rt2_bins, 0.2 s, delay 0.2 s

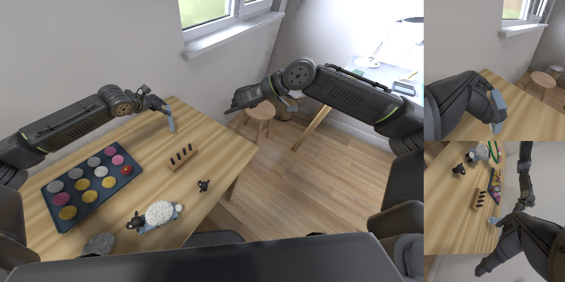R 512 -130 190, 52 13 -84, -24 97 0, 60, tips 13 -11 103, 13 88 104, 5 36 63, -8 33 56, -18 33 50. L 602 142 136, 11 -65 -75, -96 -25 7, 27, tips 13 -11 104, 12 -65 105, 5 -37 52, -8 -35 47, -18 -36 43. Base. Camera 128 -6 517, 61 -5 -79, -8 -100 0

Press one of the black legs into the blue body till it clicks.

0 128 128 128 128 128 128 65 128 128 128 128 128 128 128 128 128 128 128 128 128 128 128 116 108 128 111 122 115 217 128 128 128 128 128 128 128 128 128 128 128 128 128 128 128 128 128 128
